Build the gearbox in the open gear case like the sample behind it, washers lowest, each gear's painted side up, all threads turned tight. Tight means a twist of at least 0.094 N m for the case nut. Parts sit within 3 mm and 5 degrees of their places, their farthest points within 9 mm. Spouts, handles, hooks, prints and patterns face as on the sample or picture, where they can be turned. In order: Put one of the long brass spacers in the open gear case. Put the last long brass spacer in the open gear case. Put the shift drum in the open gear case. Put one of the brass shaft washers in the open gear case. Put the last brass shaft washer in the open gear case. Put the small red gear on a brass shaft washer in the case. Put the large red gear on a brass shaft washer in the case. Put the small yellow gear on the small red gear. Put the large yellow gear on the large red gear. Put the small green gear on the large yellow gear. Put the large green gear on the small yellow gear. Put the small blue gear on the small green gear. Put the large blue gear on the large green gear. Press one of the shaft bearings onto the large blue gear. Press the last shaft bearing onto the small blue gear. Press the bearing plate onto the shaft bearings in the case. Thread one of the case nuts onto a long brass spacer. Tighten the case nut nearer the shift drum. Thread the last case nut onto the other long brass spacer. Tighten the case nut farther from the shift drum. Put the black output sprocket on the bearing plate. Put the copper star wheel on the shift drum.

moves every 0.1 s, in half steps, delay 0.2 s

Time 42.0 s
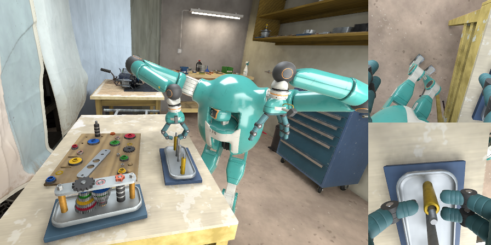C521 R497602460509600502598491520026t500477629i512521630m488521630e438522506 L586568414500600500404500471126t500575645i512426647m488426647e659527409

hold
R500484500
R500466500
R496444500
R492430502
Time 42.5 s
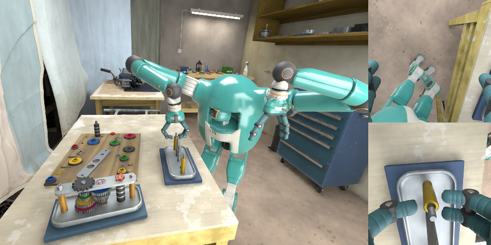C521 R497599460509600502598491520027t500477629i512522630m488521630e438521507 L586568414500600500404500471126t500575645i512426647m488426647e659527409

R474438507
R452460515
R425484522500500502500
R407502528
